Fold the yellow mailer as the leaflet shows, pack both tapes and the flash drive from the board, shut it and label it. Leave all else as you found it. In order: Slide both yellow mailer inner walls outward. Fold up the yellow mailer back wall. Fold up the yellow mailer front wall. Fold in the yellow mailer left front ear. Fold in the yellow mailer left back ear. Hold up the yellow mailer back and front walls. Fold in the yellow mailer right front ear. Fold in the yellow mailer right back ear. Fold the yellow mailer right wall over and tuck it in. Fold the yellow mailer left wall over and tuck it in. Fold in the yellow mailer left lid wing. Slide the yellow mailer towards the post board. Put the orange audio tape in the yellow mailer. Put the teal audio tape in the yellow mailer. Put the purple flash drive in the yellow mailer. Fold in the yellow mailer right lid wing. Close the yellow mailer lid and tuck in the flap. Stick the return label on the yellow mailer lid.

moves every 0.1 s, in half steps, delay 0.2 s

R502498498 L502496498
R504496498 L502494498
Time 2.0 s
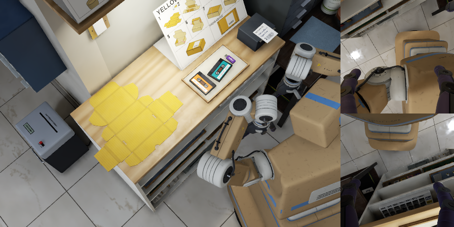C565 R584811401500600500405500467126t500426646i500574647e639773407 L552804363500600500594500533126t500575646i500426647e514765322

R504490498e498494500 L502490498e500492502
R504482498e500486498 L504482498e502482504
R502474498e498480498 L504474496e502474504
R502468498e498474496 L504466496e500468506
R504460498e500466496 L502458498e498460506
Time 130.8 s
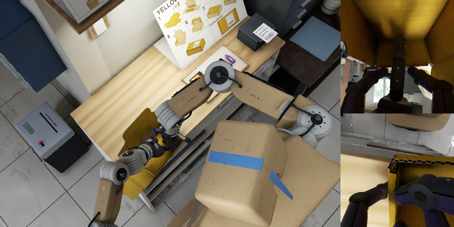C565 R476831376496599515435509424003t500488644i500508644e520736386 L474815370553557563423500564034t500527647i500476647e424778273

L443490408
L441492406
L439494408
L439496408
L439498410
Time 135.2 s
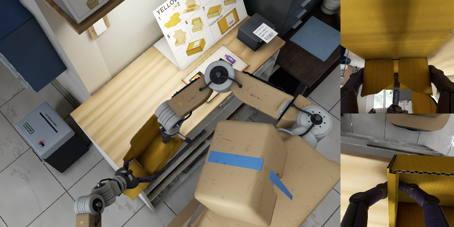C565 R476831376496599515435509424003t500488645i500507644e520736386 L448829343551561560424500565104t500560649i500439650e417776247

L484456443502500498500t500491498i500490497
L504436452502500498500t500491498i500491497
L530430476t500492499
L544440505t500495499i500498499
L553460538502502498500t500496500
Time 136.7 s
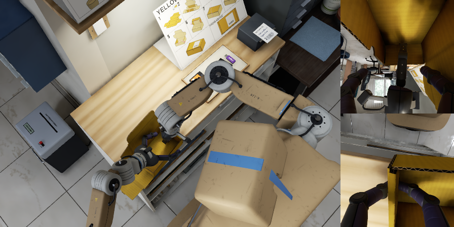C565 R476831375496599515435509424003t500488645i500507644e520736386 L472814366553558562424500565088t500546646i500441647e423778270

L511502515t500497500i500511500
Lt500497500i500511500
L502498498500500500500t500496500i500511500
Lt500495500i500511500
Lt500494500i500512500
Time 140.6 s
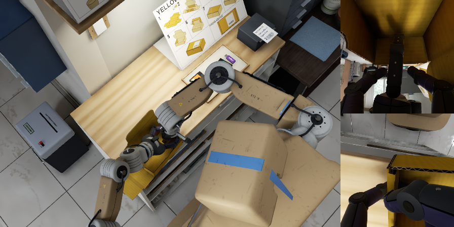C565 R476831375496599515435509424003t500487645i500507644e520736385 L476816373553557563424500564035t500526647i500474647e426779276

L502514500
R504508500 L502518498t500500499i500501500
R504510500 L502518498
R504512500
Lt500499500
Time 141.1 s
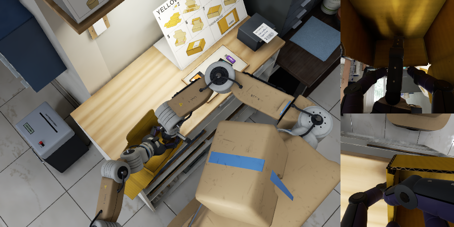C565 R476831376496599515435509424003t500487645i500507644e520736385 L476817373553556564424499565035t500526646i500474646e427780276

hold
hold
L500524496
R504512500498500500500 L500528496
R504514502492498505500 L500532494i500502501
R504516502487498509500 L500536494t500499501
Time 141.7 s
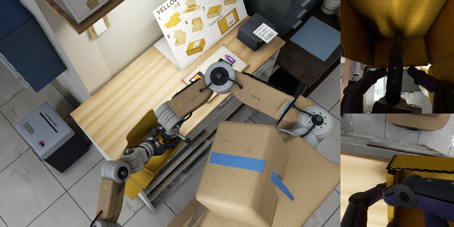C565 R476831376496599515435509424002t500487645i500506644e520737385 L476817373554555564424499565035t500526646i500474646e427780276

R506516504485500511500
R506518504485500511500
hold
R504518500494498502500 L500536494i500503501
hold
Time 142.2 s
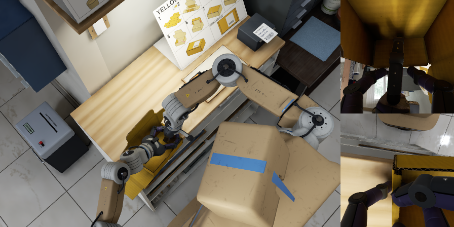C565 R476832376488599505436496424002t500488644i500507643e527738393 L476817373554554564424499565035t500525646i500474646e427780275

R504516500498500500500 Li500504502
hold
hold
Rt500518492i500477488
Rt500515493i500480490
R504516500494500504500t500513495i500483492 Li500504501
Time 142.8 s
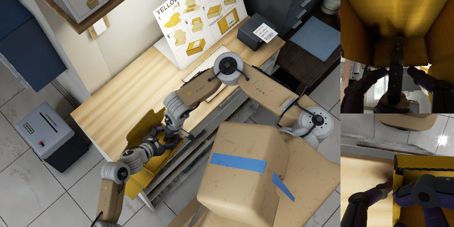C565 R476832376487599504436495423002t500488644i500507643e527738394 L476817373554554564424500565034t500526646i500474647e427780275

R504514502490500507500t500512495i500484493
Rt500511496i500486494
Rt500510497i500486495
Rt500509497i500487495 Lt500499500
Li500504500
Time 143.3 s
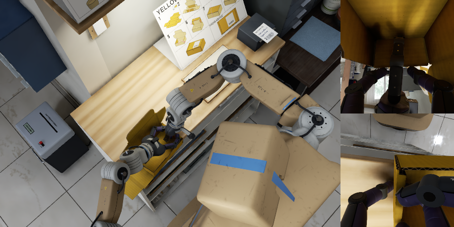C565 R476832376484599501436490424003t500488644i500508644e530738396 L476817373554554564424500565034t500526646i500475647e427780276

hold
Rt500508497 Lt500499499
Ri500488496 L500534494
L500518494
L500502494t500499500
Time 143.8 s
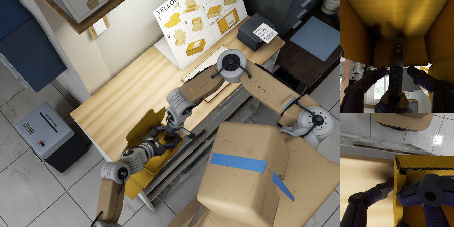C565 R476832376484599501436490424003t500488644i500508644e530738396 L476817373554554564424500565034t500526646i500475646e427780275

L500496496
L500494496t500498500
L500502496
L500510498i500499500
L500518496i500498499
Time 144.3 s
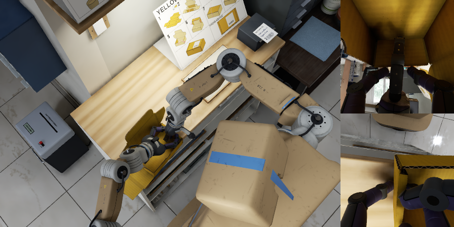C565 R476832376484599500436490424003t500488644i500508644e530738397 L476817373553557563424500564030t500525646i500478647e426779276

L500524496t500501500i500497499
Rt500508498 L498530494i500497500
L497536492i500497501
Lt500502501
hold
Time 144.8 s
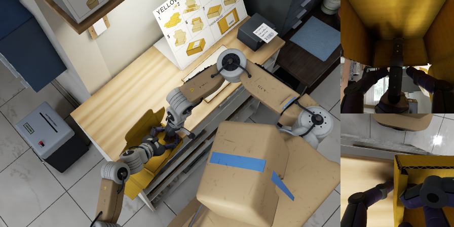C565 R476832376484599501436490424003t500488644i500508644e530738397 L475817373553555564424499564031t500524645i500476645e427780275

Lt500503502i500497502
Lt500504502
hold
Lt500505502i500497503
hold
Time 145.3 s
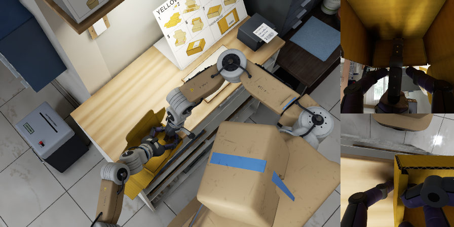C565 R476832376484599501436490424003t500488644i500508644e530738397 L475817373554554565423499564031t500523645i500476646e427780275

Rt500510497i500485494 L499530492t500506502
Rt500517493i500476488 L502512494i500496503
Rt500518491i500473485 L499490490t500502501i500498501
Rt500518491 L485476465t500493498i500509497
L467468436t500484495i500520493
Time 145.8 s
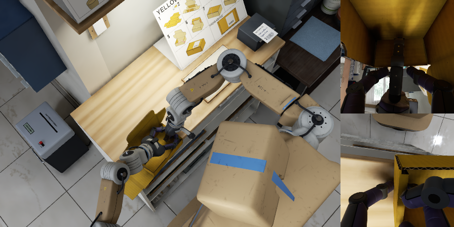C565 R476832376484599500436490424003t500489644i500508644e530738397 L475817372553557563424500565033t500526647i500476648e426780275

L458476419t500483494i500523491
R502512498t500514494i500479490 L458488421t500502501i500496502
Rt500505498i500492497 L472494450
Rt500499500i500501500
Rt500497500i500503500 L502498498
